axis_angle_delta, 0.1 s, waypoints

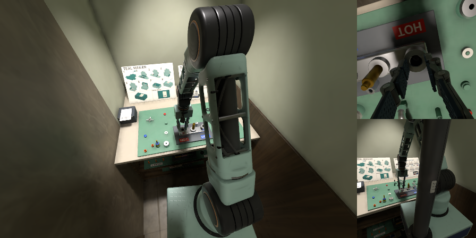R 464 68 92, 1 0 -100, -12 99 0, 31. Base. Camera -2 129 712, 66 -5 -75, -8 -100 0

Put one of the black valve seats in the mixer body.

position: 0.0 0.0 0.4; rotation: 0.26 0.96 -0.04 0.4
